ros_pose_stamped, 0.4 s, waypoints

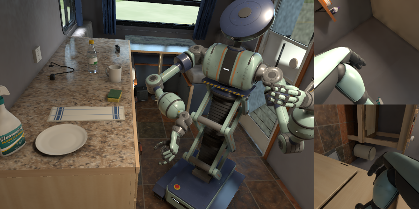R 644 -43 92, 57 -59 -58, 58 78 -22, 45, tips 14 6 121, 15 89 122, 6 43 75, -10 40 66. L 538 300 550, 35 -93 13, -90 -37 -22, 96, tips 15 12 123, 21 -106 124, 4 -106 125, -13 -107 122. Camera 1340 406 858, -71 -49 -51, -61 79 9
right_pose: {position: {x: 0.6436, y: -0.0427, z: 0.0923}, orientation: {x: 0.233, y: 0.857, z: -0.234, w: 0.395}}
right_gripper: {position: 0.0446}
right_thumb: {thumb_x: 0.0141, thumb_y: 0.0063, thumb_z: 0.1215}
right_index: {index_x: 0.0149, index_y: 0.0885, index_z: 0.1223}
right_middle: {middle_x: 0.0058, middle_y: 0.0433, middle_z: 0.0746}
right_ring: {ring_x: -0.0098, ring_y: 0.0405, ring_z: 0.0658}
left_pose: {position: {x: 0.5379, y: 0.3002, z: 0.5498}, orientation: {x: 0.500, y: -0.431, z: 0.662, w: 0.356}}
left_gripper: {position: 0.0960}
left_thumb: {thumb_x: 0.0150, thumb_y: 0.0120, thumb_z: 0.1231}
left_index: {index_x: 0.0211, index_y: -0.1056, index_z: 0.1242}
left_middle: {middle_x: 0.0040, middle_y: -0.1062, middle_z: 0.1253}
left_ring: {ring_x: -0.0126, ring_y: -0.1069, ring_z: 0.1215}

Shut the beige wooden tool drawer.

right_pose: {position: {x: 0.6392, y: -0.0383, z: 0.0933}, orientation: {x: 0.232, y: 0.858, z: -0.232, w: 0.394}}
right_gripper: {position: 0.0448}
right_thumb: {thumb_x: 0.0151, thumb_y: 0.0053, thumb_z: 0.1215}
right_index: {index_x: 0.0150, index_y: 0.0885, index_z: 0.1224}
right_middle: {middle_x: 0.0058, middle_y: 0.0433, middle_z: 0.0738}
right_ring: {ring_x: -0.0098, ring_y: 0.0404, ring_z: 0.0653}
left_pose: {position: {x: 0.5385, y: 0.2996, z: 0.5499}, orientation: {x: 0.500, y: -0.431, z: 0.662, w: 0.356}}
